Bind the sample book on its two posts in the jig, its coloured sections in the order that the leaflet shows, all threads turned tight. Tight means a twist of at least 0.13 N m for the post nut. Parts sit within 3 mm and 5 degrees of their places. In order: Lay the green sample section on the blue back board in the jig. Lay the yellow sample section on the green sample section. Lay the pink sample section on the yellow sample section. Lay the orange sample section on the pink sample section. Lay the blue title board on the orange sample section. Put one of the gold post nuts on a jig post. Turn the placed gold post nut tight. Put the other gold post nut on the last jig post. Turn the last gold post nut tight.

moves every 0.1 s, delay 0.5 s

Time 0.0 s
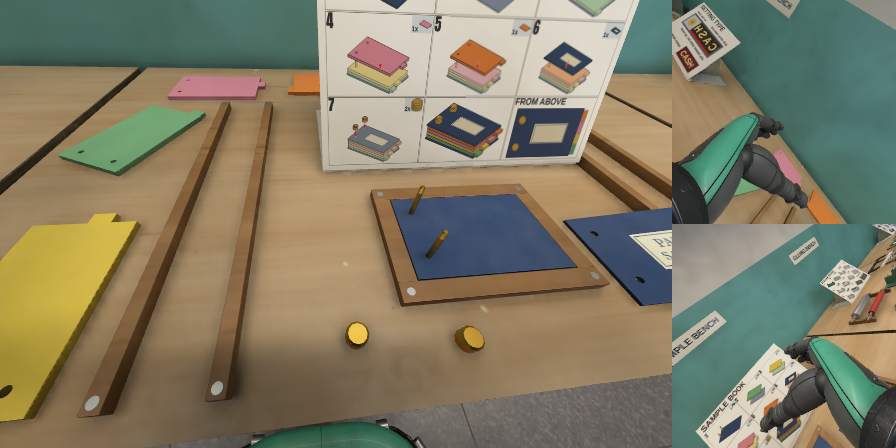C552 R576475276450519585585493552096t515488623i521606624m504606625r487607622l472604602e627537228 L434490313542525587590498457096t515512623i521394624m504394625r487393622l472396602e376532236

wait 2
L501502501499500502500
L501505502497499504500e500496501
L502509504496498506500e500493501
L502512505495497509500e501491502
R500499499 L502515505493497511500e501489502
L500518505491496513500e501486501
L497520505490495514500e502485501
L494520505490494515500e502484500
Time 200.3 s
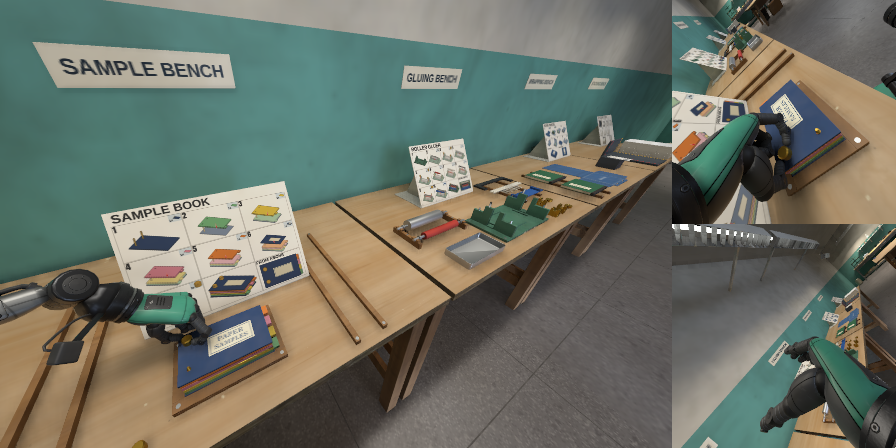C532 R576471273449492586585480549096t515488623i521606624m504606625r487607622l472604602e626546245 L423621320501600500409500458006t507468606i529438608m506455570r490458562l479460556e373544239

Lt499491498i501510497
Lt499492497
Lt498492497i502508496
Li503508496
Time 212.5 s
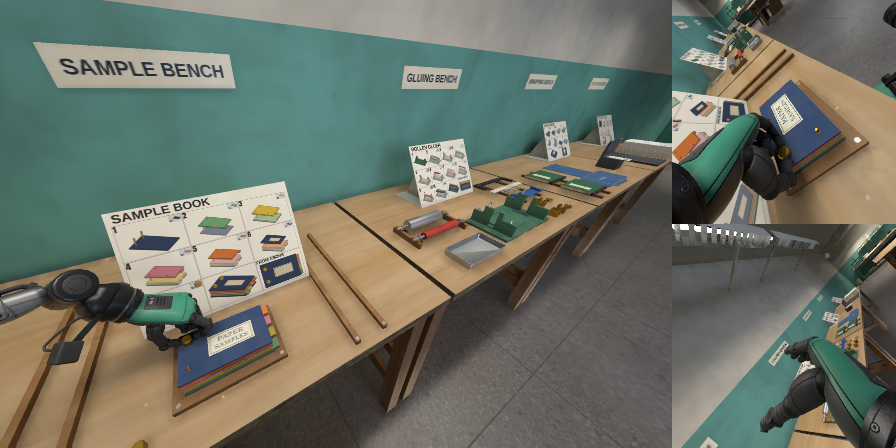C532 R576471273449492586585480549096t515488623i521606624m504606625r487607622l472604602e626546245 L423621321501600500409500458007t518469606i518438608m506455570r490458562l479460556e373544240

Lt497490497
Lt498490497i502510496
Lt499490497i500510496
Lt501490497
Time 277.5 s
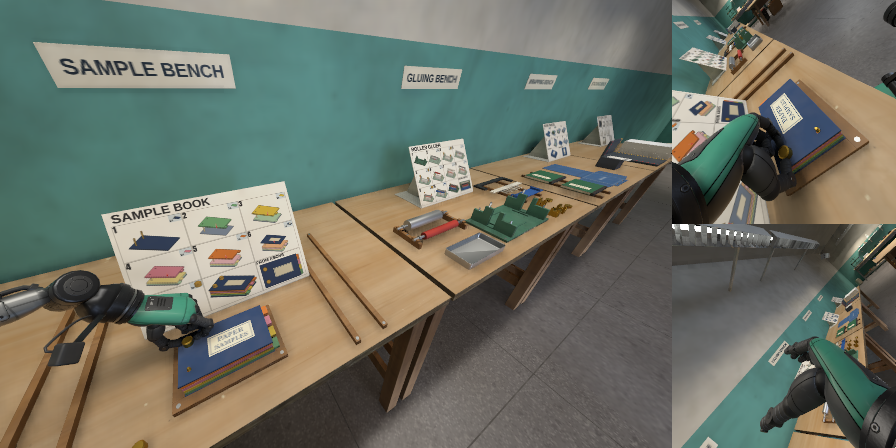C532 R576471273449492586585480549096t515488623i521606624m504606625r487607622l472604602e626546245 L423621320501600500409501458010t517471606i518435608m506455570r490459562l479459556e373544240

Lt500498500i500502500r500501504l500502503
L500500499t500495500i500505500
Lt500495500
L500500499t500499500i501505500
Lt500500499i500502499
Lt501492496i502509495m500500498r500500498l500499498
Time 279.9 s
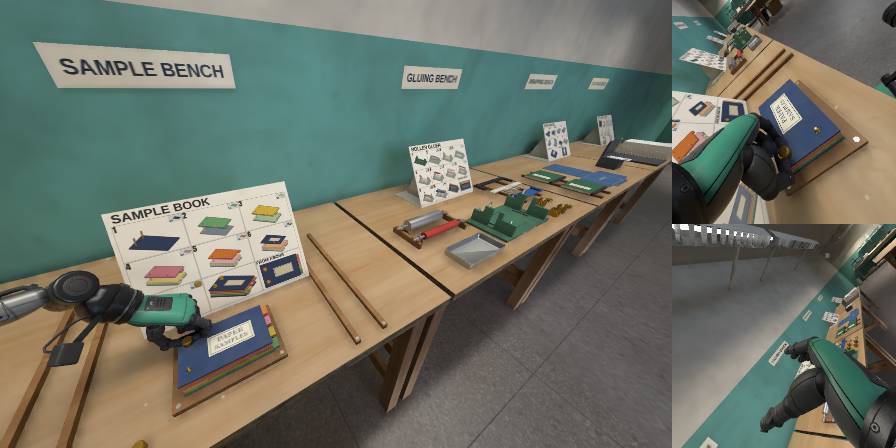C532 R576471273449492586585480549096t515488623i521606624m504606625r487607622l472604602e626546245 L423621320501600500409501459006t517468606i518439608m507455563r490459557l478458551e373544240

L501500498500514500500
L501500498500511500500
L500500498500507500500
L500500497500505501500
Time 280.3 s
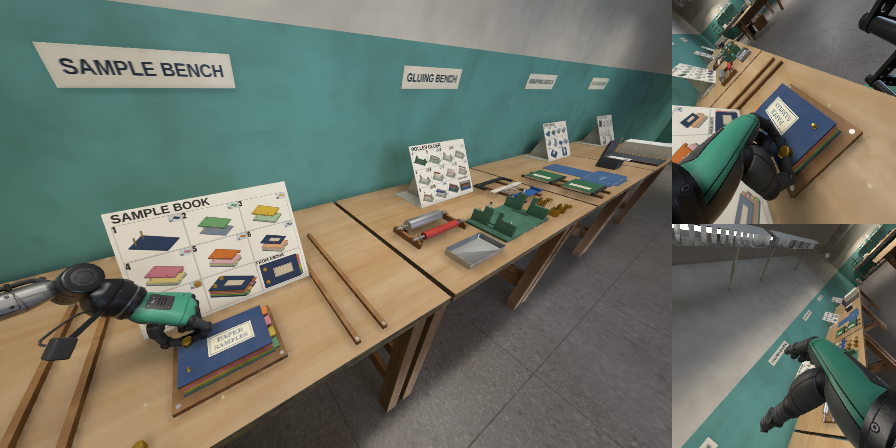C532 R576471273449492586585480549096t515488623i521606624m504606625r487607622l472604602e626546245 L424621320501600500404501473006t519468607i518439608m507455562r490458556l478458551e374545243

L500500497500505501500
L500500498500505500500
L500500498500505500500
L500500498500505500500
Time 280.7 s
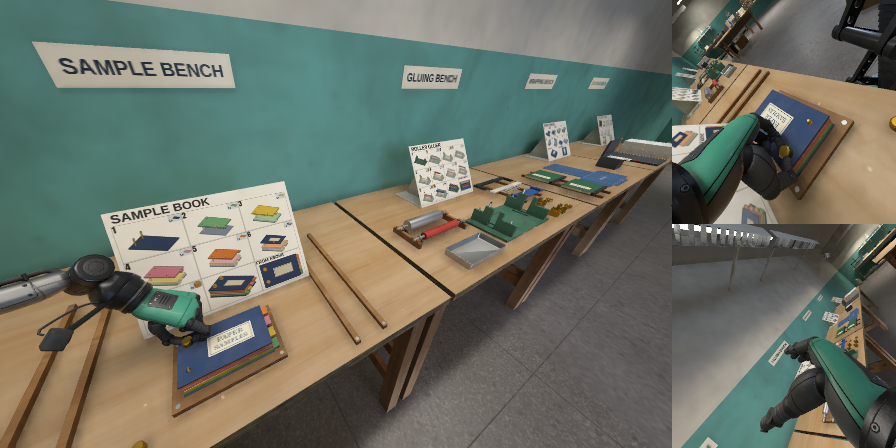C532 R576471273449492586585480549096t515488623i521606624m504606625r487607622l472604602e626546245 L424621320501600499400501490006t519468607i518439608m507455562r490457556l478458551e375545247

L500500498500506501500
L500500497500505501500
L500500498501505500500
L500500497500505500500
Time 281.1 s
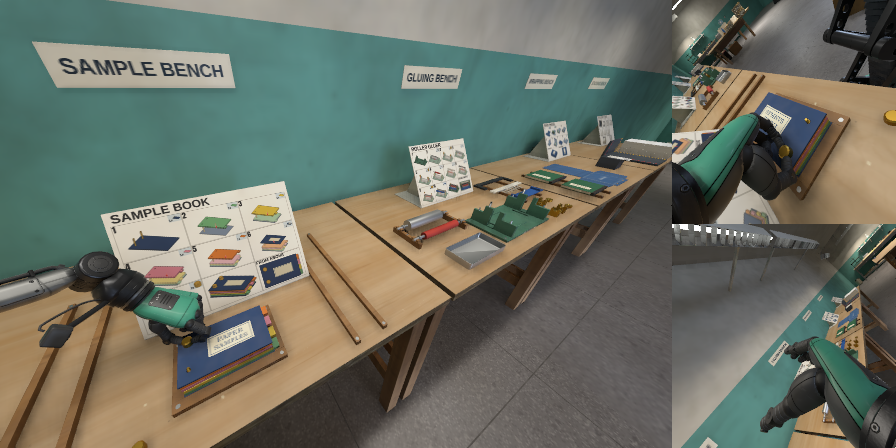C532 R576471273449492586585480549096t515488623i521606624m504606625r487607622l472604602e626546245 L424621320501600499400501497006t519468607i518439608m507455562r490457556l478458551e376545248

L500500497500505500500
L500500498500505500500
L500500498500505500500
L500500498500505501500t499483490r500499500
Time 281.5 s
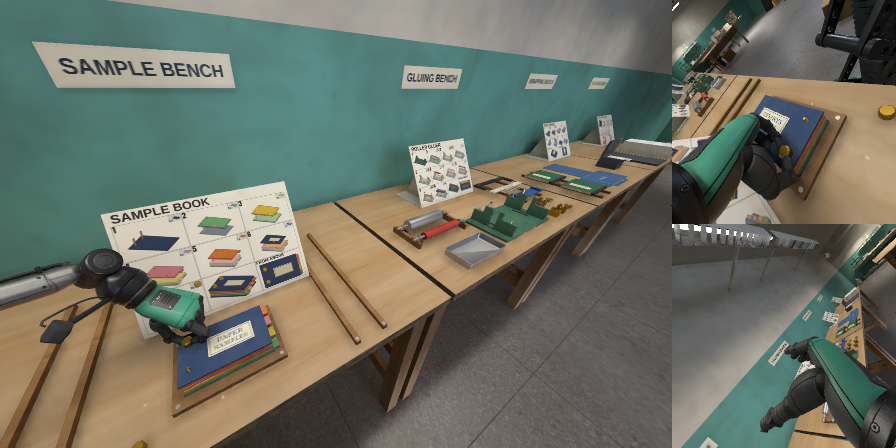C532 R576471273449492586585480549096t515488623i521606624m504606625r487607622l472604602e626546245 L424621320500600499400501503006t519468607i518439608m507455562r490457556l478458551e376546250

L500500497500505501500e502497505
L500500497500506500500
L499500498500506500500
L499500498500505500500
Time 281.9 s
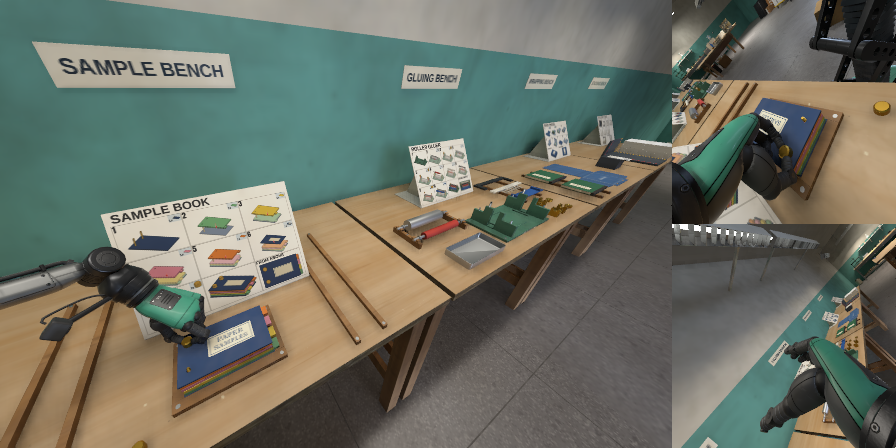C532 R576471273449492586585480549096t515488623i521606624m504606625r487607622l472604602e626546245 L424621320501600500400501510006t520468607i518439608m507455562r490457556l478458551e377546251

L500500498500505501500
L500500498500505500500
L500500499500505500500
L500500499500505500500
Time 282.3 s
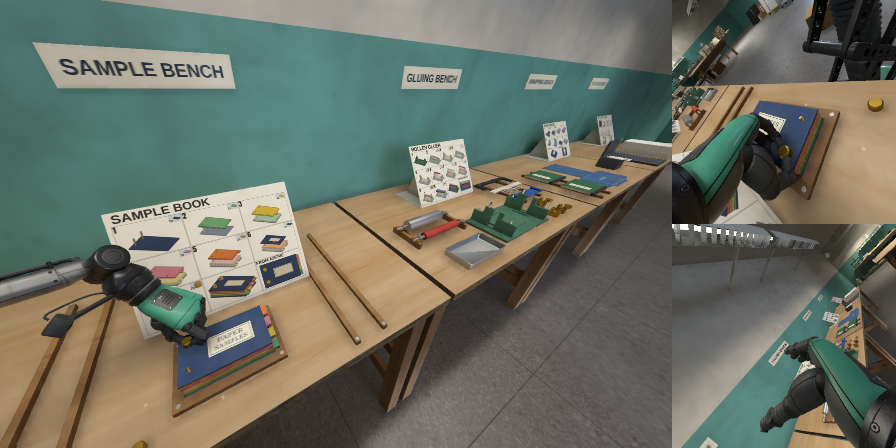C532 R576472273449492586585480549096t515488623i521606624m504606625r487607622l472604602e626546245 L424621320501600500401501516006t519468607i518439608m507455562r490457556l478458551e378546253

L499500499501506501500
L500500499501508500500
L500500499500511500500
L500500500500498500500
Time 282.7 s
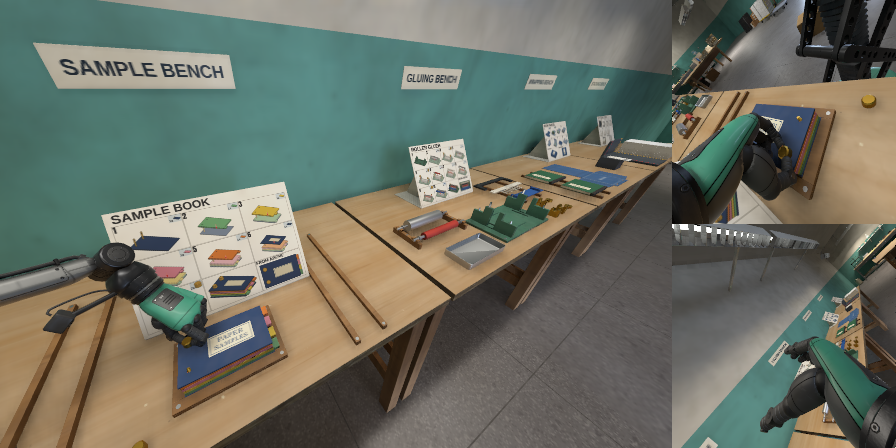C532 R576472273449492586585480549096t515488623i521606624m504606625r487607622l472604602e626546245 L424621320501600499403501523006t519468607i518439608m507455562r490457556l478458551e379546255

hold
hold
hold
hold
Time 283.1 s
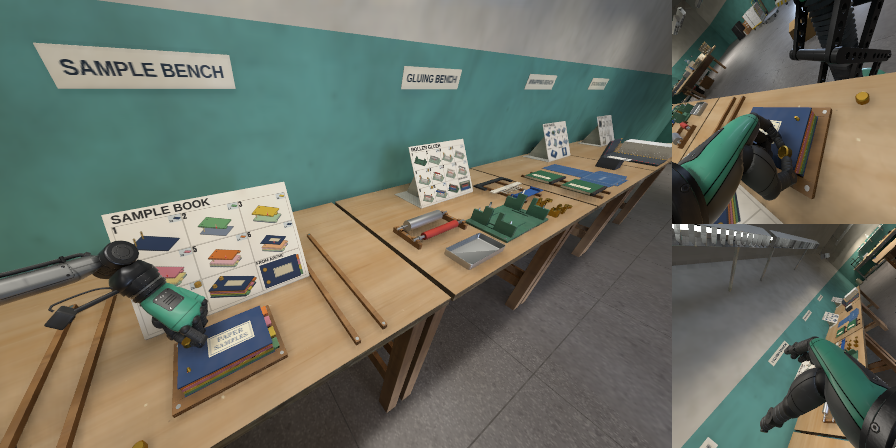C532 R576472273449492586585480549096t515488623i521606624m504606625r487607622l472604602e626546245 L424621320501600500405501531006t520468607i518439608m507455562r490457556l478458551e379546256

L500500500500502500500t499485492i504517489
L500500500500503500500t498486493i503516490
L500500500500503500500t498488494i503514491
L500500500500503500500t498487493i503516490
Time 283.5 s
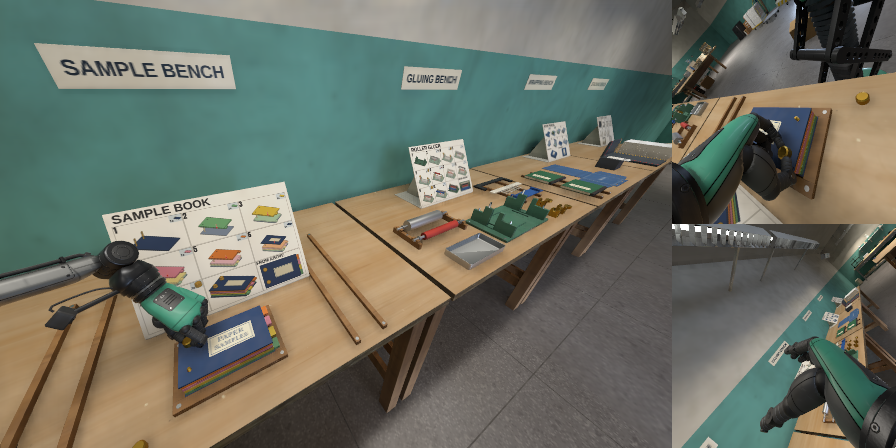C532 R576472273449492586585480549096t515488623i521606624m504606625r487607622l472604602e626546245 L424621321501600500404501529006t519468607i518439608m507455562r490457556l478458551e379546256

L500500500500504500500t499485492i501517489
L500499500500504500500t501483491i503519488
L500499501500503501500
L500499501500503501500t501485492i504517489
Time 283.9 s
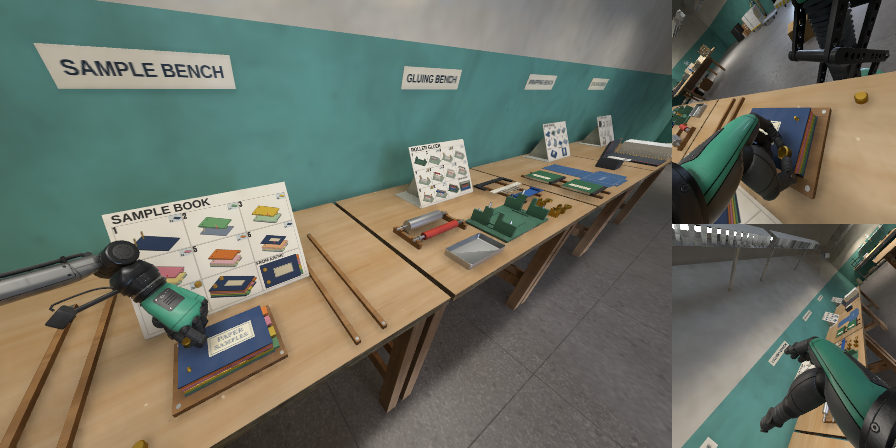C532 R576472273449492586585480549096t515488623i521606624m504606625r487607622l472604602e626546245 L424621320501600500405501531006t519468607i518439608m507455562r490457556l478458551e380546257

L500500500500503500500t500483491i503518488
L500500500500503500500
L500499500500503500500t500487493i503515490
Lt500486493
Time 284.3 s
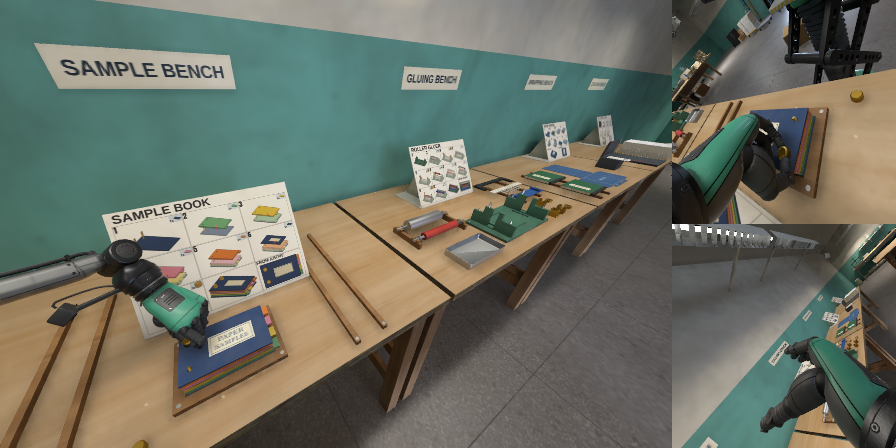C532 R576472273449492586585480549096t515488623i521606624m504606625r487607622l472604602e626546245 L424621320501600500406501535006t517468606i518439608m507455562r490457556l478458551e380547258

L500500499t500484492i502517489
L500500499500501500500t501482491i497517489
L500500500500502500500
Li501518488
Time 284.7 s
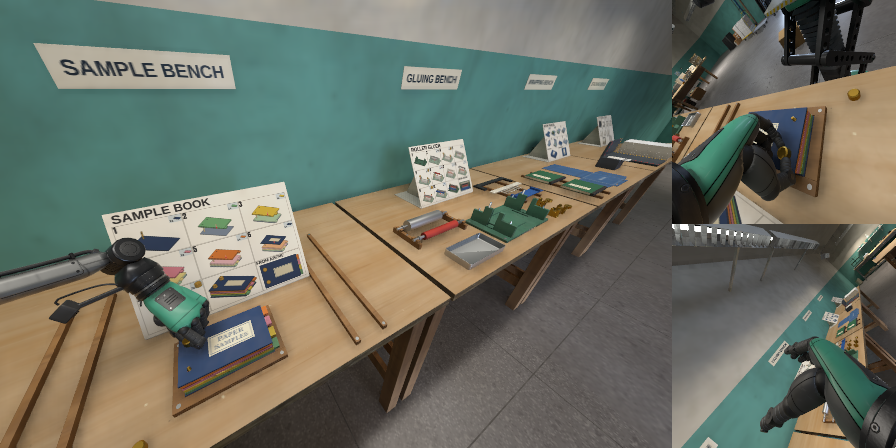C532 R576472273449492586585480549096t515488623i521606624m504606625r487607622l472604602e626546245 L424621320500600500408501539006t517468607i518439608m507455562r490457556l478458551e381547259

L501500502500502500500t506483490
L501500502501503500500
L501500502501503500500
L501500502500503500500
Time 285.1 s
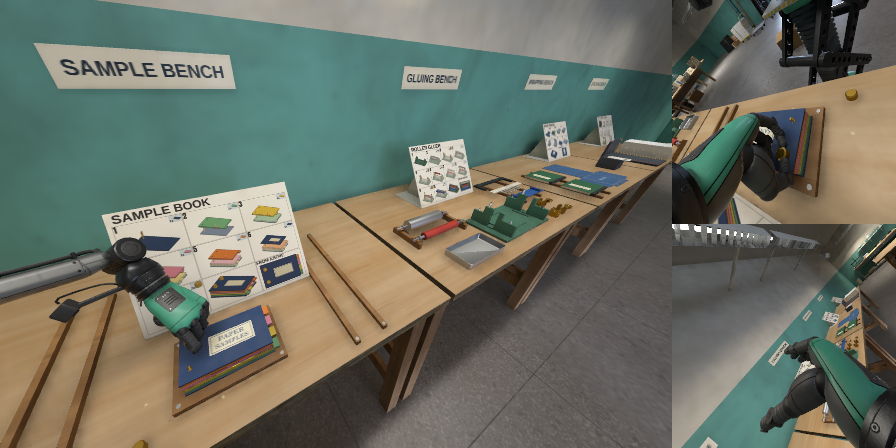C532 R576472273449492586585480549096t515488623i521606624m504606625r487607622l472604602e626546245 L424621320501600499409501541006t514468607i521439608m507455562r490457556l478458551e381547259

L501500502500503500500
L501500502500502500500
L501500502500502500500
L501500502500503500500
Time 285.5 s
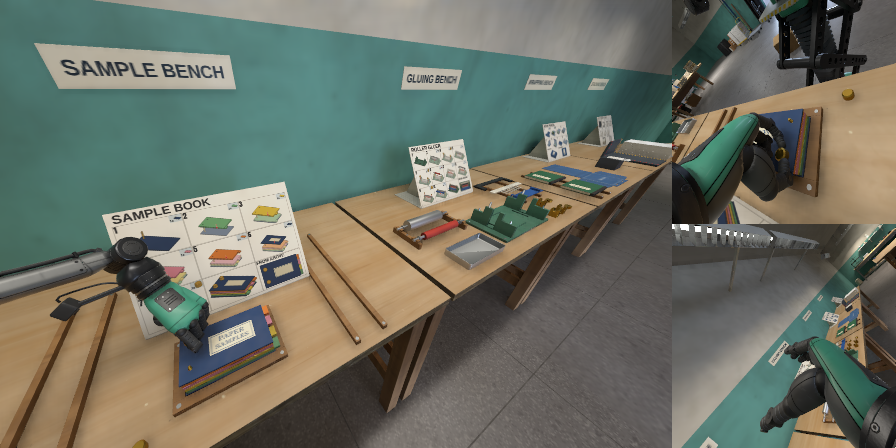C532 R576472273449492586585480549096t515488623i521606624m504606625r487607622l472604602e626546245 L424621320501600500410501544006t514468607i520439608m507455562r490457556l478458551e381547259

hold
hold
L500500500500500500500
hold
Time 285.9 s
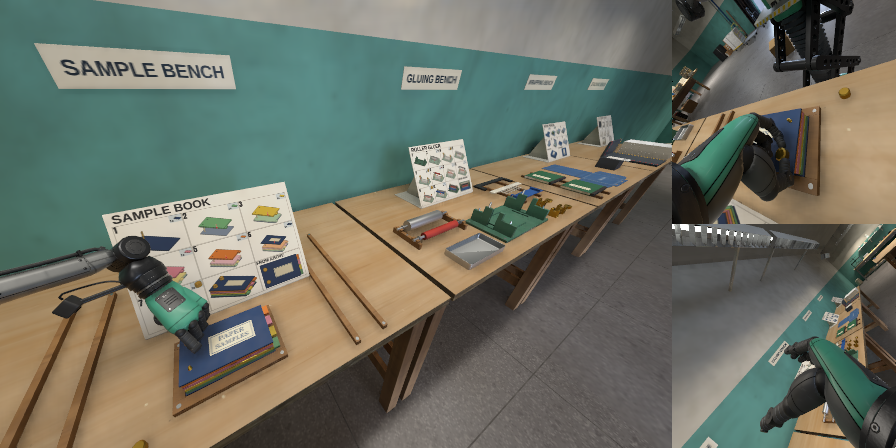C532 R576472273449492586585480549096t515488623i521606624m504606625r487607622l472604602e626546245 L424621320501600500412501548006t515468607i520439608m507455562r490457556l478458551e382547260

Lt505482490
hold
Lt505484492i502517489
Lt502493497i500507496
Lt500501500i501500500
